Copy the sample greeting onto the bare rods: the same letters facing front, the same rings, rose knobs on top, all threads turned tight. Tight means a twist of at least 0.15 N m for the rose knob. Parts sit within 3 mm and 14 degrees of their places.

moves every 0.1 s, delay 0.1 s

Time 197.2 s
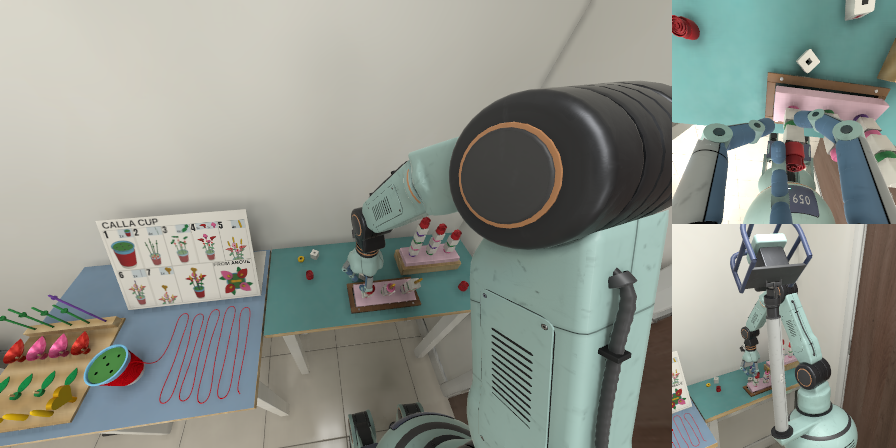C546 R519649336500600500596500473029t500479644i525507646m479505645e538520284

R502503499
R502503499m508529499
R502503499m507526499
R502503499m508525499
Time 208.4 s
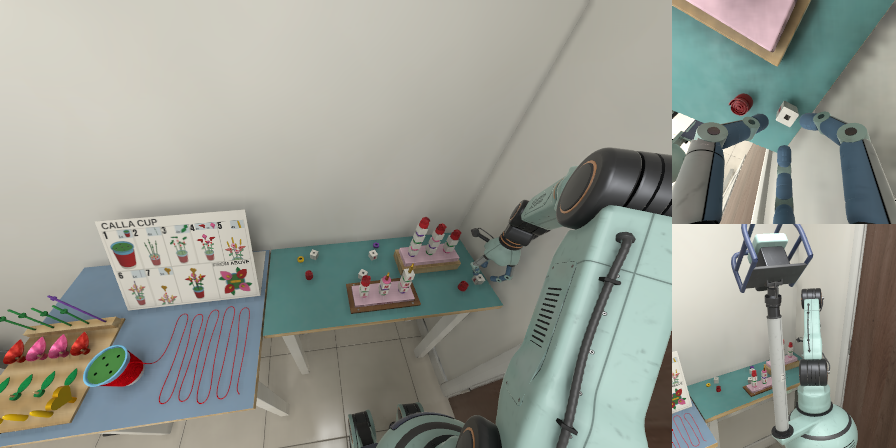C546 R625662351500600500599500511042t500471646i525515647m475515647e584541301

hold
hold
hold
hold
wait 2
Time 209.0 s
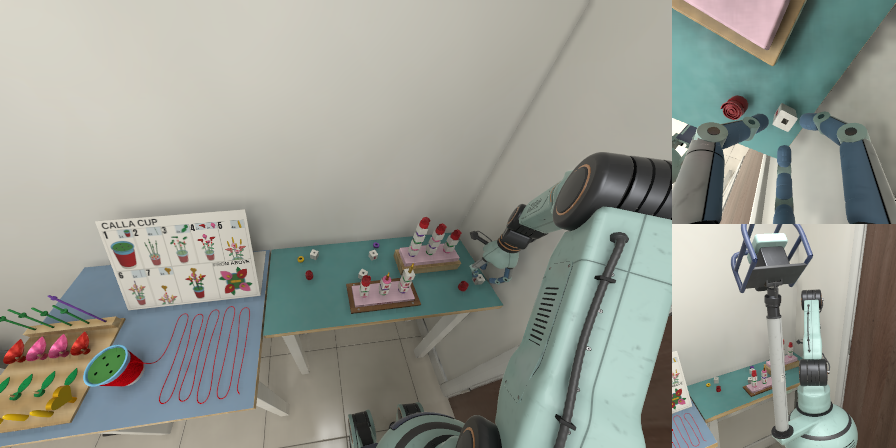C546 R625665352501600500599499511042t500471646i525515647m475515647e586543302

R500501500
hold
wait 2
R499507501501500501500
R499514502
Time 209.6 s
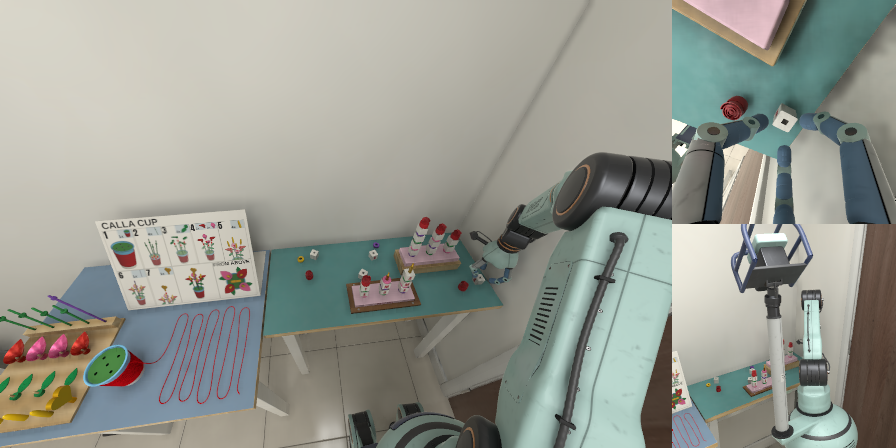C546 R625665352501600500599499511042t500471646i525515647m475515647e586543302

R499518502
R499517501
R500511500
hold
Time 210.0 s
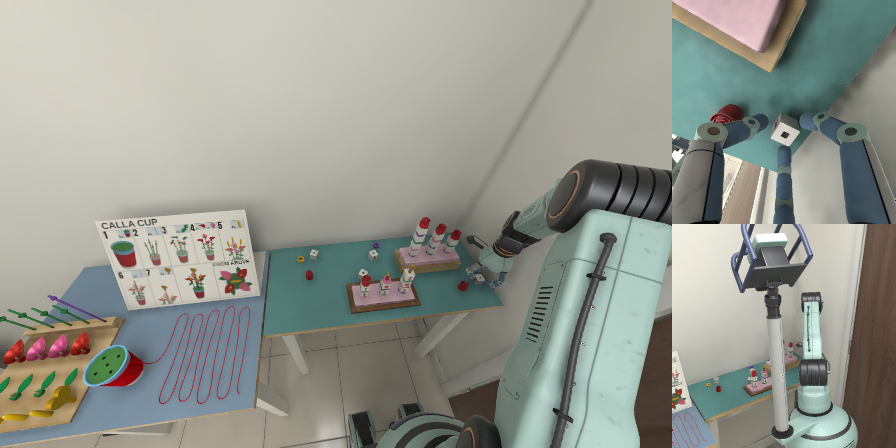C546 R625672352500600501599500511042t500471646i525515647m475515647e587547304

hold
Rt500505500i494497500m505497500
Rt500511500i489494500m510494500
Rt500511500i489494500m510493500
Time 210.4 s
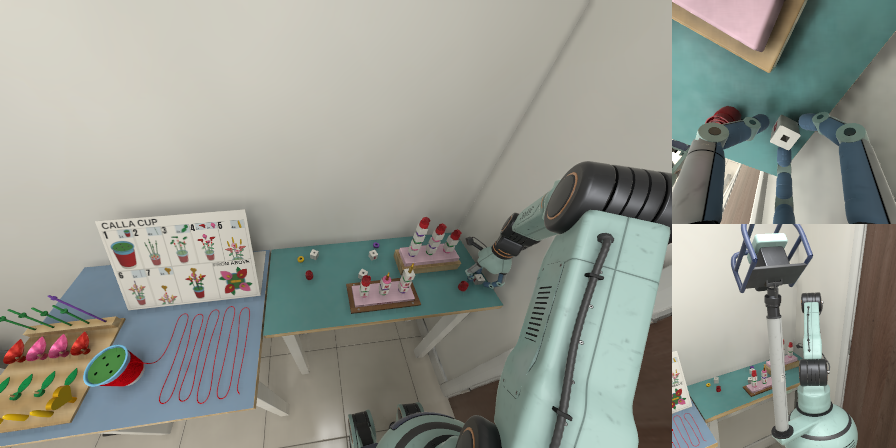C546 R625673352500600501599500511040t500472646i524514647m476514647e588548305

Rt500511500i490494499m510494499
Rt500499499i496498497m504498497
Rt500501497i493497495m507497495
Rt500501497
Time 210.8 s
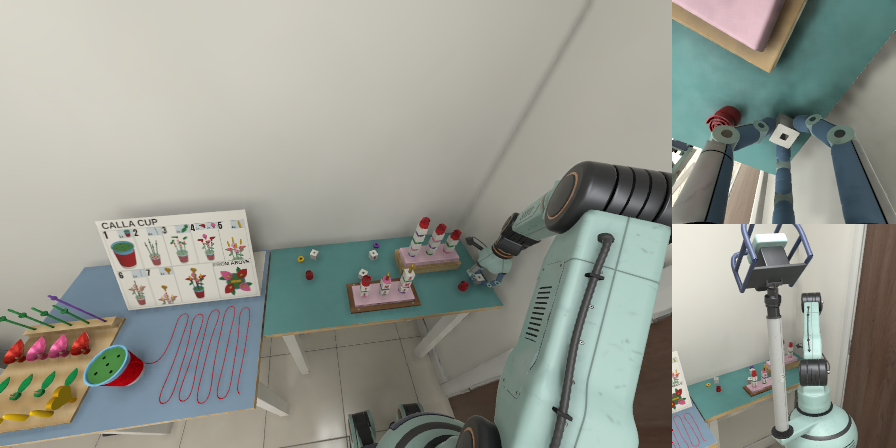C546 R625672352500600501599500511026t500481647i519510648m481510648e588547305

Ri494498497m506499497
Ri494499498m506499498
hold
hold
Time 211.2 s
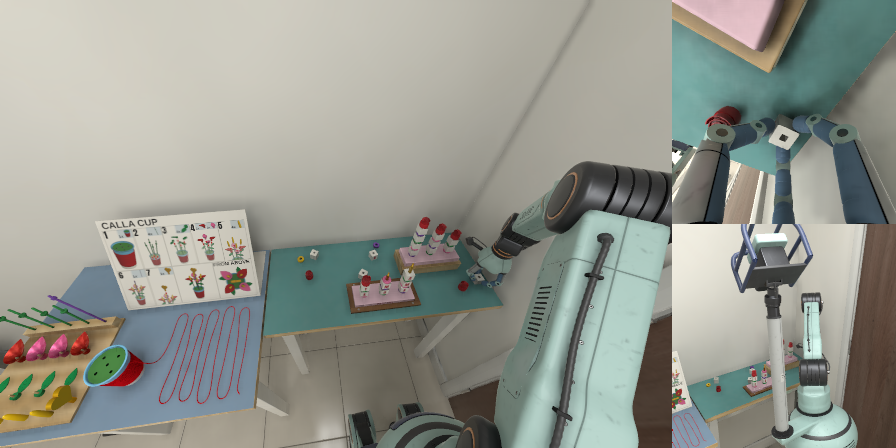C546 R625673352500600501599500511026t500480645i519510646m481510646e588548305

R500493499
R498485497500499500500
R492477489500496500500
R485472480500491500500
